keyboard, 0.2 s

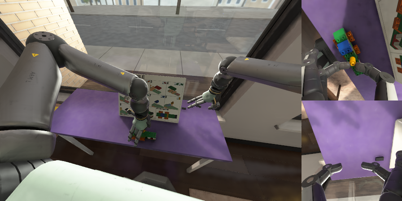R 353 525 413, 0 100 -1, -98 0 21, 43, tips 0 -31 129, 23 102 129, 0 29 130, -23 102 129. L -43 540 264, 1 100 -1, 63 1 77, 9, tips 0 16 129, 23 -87 141, 0 -11 131, -23 -85 141. Base. Camera 609, 0 74 68, 100 0 0

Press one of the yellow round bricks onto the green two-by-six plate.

L> f1 x9 thumb 0 1 0 index 0 1 1 middle 0 -1 0
